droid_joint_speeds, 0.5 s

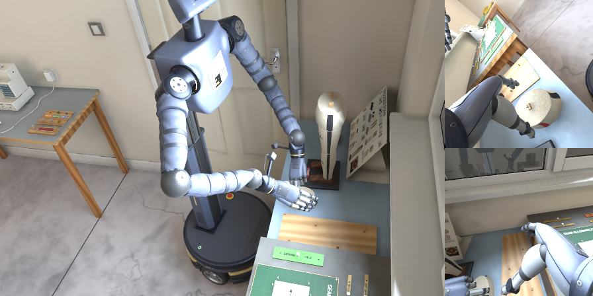R joints 50 59 -95 107 -10 -29 138, 499 -171 293, 17 62 -76, 97 -26 0, 96, tips 15 -23 117, 21 117 118, 4 117 119, -13 117 115, -28 114 95. L joints 18 18 -57 73 49 -37 -52, 423 14 101, 16 3 -99, -18 98 0, 96, tips 15 12 123, 24 -106 124, 6 -107 125, -10 -40 66, -22 -39 59. Torso joints 865. Base. Camera 831 -1106 1477, -42 61 -68, 88 44 -15

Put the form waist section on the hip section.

[0.00, 0.00, 0.00, 0.00, 0.00, 0.00, 0.00, 0.00, 0.000, 0.000, 0.000, 0.000, 0.000, 0.000, 0.000, 0.000, 0.000, 0.000, 0.000, 0.000, 0.000, 0.000, 0.000, 0.00, -0.02, -0.01, -0.06, 0.01, 0.05, -0.04, 0.00, 0.000, 0.000, 0.000, 0.000, 0.000, 0.000, 0.000, 0.000, 0.000, 0.000, 0.000, 0.000, 0.000, 0.000, 0.000, 0.000, 0.000, 0.000, 0.000]
